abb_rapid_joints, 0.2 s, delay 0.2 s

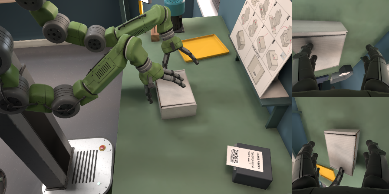R joints -16 -7 51 83 37 -124 -126, 574 -81 968, 47 3 -88, -88 -4 -47, 126, tips 19 -74 147, 18 74 147, -18 74 147, -18 -74 147. L joints -3 15 41 58 56 -113 -129, 660 86 941, 33 -34 -88, 94 16 29, 126, tips 18 74 147, 18 -77 145, -18 -74 146, -18 74 147. Torso joints 712. Base. Camera 518 -753 1633, -3 70 -72, 100 -4 -8
T_ROB_R: MoveAbsJ [-16.5,-6.7,50.9,83.0,36.6,-123.5,-125.9], vmax, fine, tool0;
T_ROB_R: g_MoveTo 126.1;
T_ROB_R: Set_thumb [18.5,-73.9,146.8];
T_ROB_R: Set_index [18.4,74.4,146.8];
T_ROB_R: Set_middle [-18.4,73.8,146.6];
T_ROB_R: Set_ring [-18.4,-74.2,146.7];
T_ROB_L: MoveAbsJ [-3.0,14.9,41.2,58.3,56.0,-113.4,-128.9], vmax, fine, tool0;
T_ROB_L: g_MoveTo 126.1;
T_ROB_L: Set_thumb [17.9,73.7,146.7];
T_ROB_L: Set_index [18.4,-77.0,145.2];
T_ROB_L: Set_middle [-18.4,-74.1,146.2];
T_ROB_L: Set_ring [-18.4,74.0,146.9];
Set_torso [712.1];
Set_base [0.0,0.0,0.0];

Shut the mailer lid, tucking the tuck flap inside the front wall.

T_ROB_R: MoveAbsJ [-15.0,-7.5,51.9,83.5,38.0,-124.9,-126.4], vmax, fine, tool0;
T_ROB_R: Set_thumb [18.5,-74.4,146.2];
T_ROB_R: Set_index [18.4,74.2,146.9];
T_ROB_R: Set_middle [-18.4,73.9,147.1];
T_ROB_R: Set_ring [-18.4,-73.7,146.1];
T_ROB_L: MoveAbsJ [-3.1,14.4,39.6,58.6,54.6,-110.8,-130.7], vmax, fine, tool0;
T_ROB_L: Set_thumb [18.0,74.2,146.8];
T_ROB_L: Set_index [18.4,-77.1,145.7];
T_ROB_L: Set_middle [-18.4,-74.0,146.2];
T_ROB_L: Set_ring [-18.4,73.9,146.9];
Set_base [0.0,0.1,0.0];
